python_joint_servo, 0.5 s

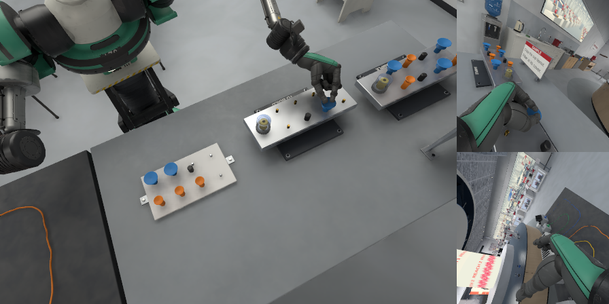R joints 79 18 13 126 -33 -106 96, 424 -485 493, 95 -30 10, -26 -91 -32, 96, tips 15 -12 123, 21 106 124, 4 106 125, -13 107 122, -28 104 102. L joints 77 90 -75 111 23 -41 144, 612 447 111, 79 -34 -51, -40 -92 -1, 0, tips 15 -35 124, 17 -53 126, 7 -44 75, -10 -40 66, -22 -39 59. Torso joints 186. Base. Camera 850 22 665, -41 17 -90, 53 85 -8
right.servo_j([1.380, 0.320, 0.228, 2.202, -0.571, -1.858, 1.670])
right.gripper.move(0.096)
right.move_thumb(0.015, -0.012, 0.123)
right.move_index(0.021, 0.106, 0.124)
right.move_middle(0.004, 0.106, 0.125)
right.move_ring(-0.013, 0.107, 0.122)
right.move_little(-0.028, 0.104, 0.102)
left.servo_j([1.350, 1.568, -1.302, 1.943, 0.408, -0.711, 2.520])
left.gripper.move(0.000)
left.move_thumb(0.015, -0.035, 0.124)
left.move_index(0.017, -0.053, 0.126)
left.move_middle(0.007, -0.044, 0.075)
left.move_ring(-0.010, -0.040, 0.066)
left.move_little(-0.022, -0.039, 0.059)
torso.move(0.186)
base.move(0.000, 0.000, 0.000)

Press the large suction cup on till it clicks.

right.servo_j([1.378, 0.318, 0.222, 2.197, -0.575, -1.855, 1.675])
left.servo_j([1.305, 1.547, -1.331, 1.915, 0.309, -0.681, 2.611])
left.move_thumb(0.015, -0.042, 0.124)
left.move_index(0.017, -0.051, 0.125)
left.move_little(-0.021, -0.039, 0.059)
